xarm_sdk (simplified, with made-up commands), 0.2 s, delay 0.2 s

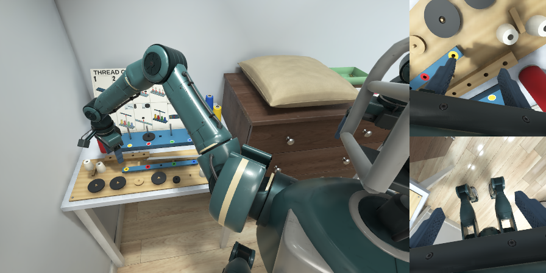R 352 -21 1063, 0 0 -100, 0 -100 0, 110. L 84 711 841, 1 0 -100, 16 99 0, 66. Base. Camera -216 168 1417, 66 35 -66, 50 -87 4
right.set_servo_cartesian([351.9, -20.9, 1063.2, -179.9, 0.1, -0.1])
right.set_gripper_position(850)
left.set_servo_cartesian([83.9, 710.7, 841.0, 179.9, 0.6, 170.9])
left.set_gripper_position(511)
base.move(0.0, 0.0, 0.0)

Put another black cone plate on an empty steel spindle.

right.set_servo_cartesian([351.9, -20.9, 1063.4, -179.9, 0.0, -0.1])
left.set_servo_cartesian([-11.6, 706.6, 827.4, 179.7, 0.2, 161.3])
base.move(-0.1, 0.0, 0.0)
